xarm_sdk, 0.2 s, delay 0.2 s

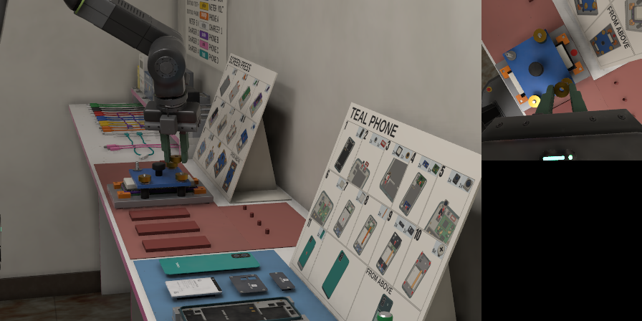R 541 -25 108, 14 28 -95, 91 -42 1, 26. Base. Camera 206 -1673 498, 27 93 -23, 96 -28 1
arm.set_servo_cartesian([541.5, -24.9, 108.1, 179.6, -18.0, 65.4])
arm.set_gripper_position(204)
base.move(0.0, 0.0, 0.0)

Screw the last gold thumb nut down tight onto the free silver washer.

arm.set_servo_cartesian([488.1, 53.8, 110.2, 179.9, -17.9, 62.3])
arm.set_gripper_position(0)
base.move(0.0, -0.1, 0.0)
